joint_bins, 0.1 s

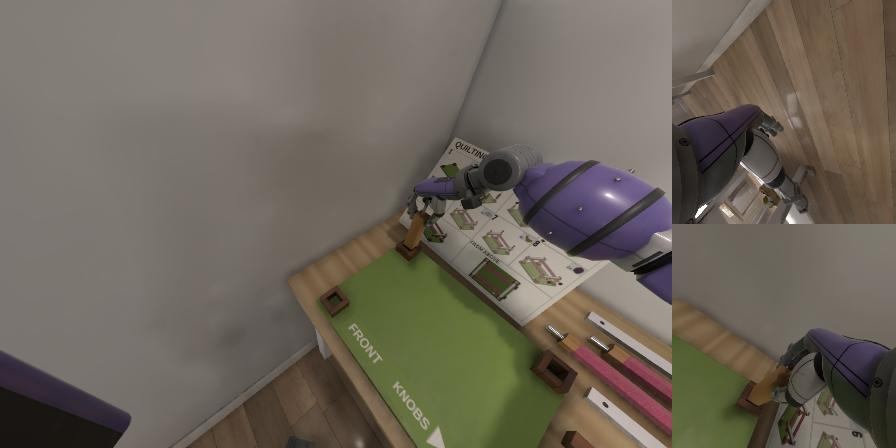R joints 92 38 -71 84 77 -56 -9, 593 -103 921, 0 -1 -100, 65 76 -1, 23, tips 16 28 125, 24 66 125, 6 65 125, -11 43 56. L joints 15 27 -95 33 96 -33 75, -195 247 483, -65 -65 -40, 31 -70 64, 96, tips 15 12 123, 21 -106 124, 4 -106 125, -13 -107 122. Torso joints 444. Base. Head 13 47. Camera 159 18 1327, 66 15 -73, 22 -97 0

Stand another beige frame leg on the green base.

128 128 128 128 127 128 129 22 128 128 128 128 128 128 128 128 128 128 128 128 128 128 128 128 128 128 128 255 128 128 128 128 128 128 128 128 128 128 128 128 128 128 128 128 128 128
